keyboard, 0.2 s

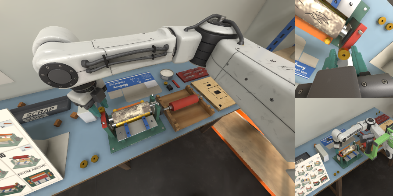R -180 318 211, 0 100 0, -37 0 -93, 34. Base. Head -25 50. Camera 479, 0 76 64, 100 0 0

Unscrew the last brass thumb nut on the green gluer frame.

> e24
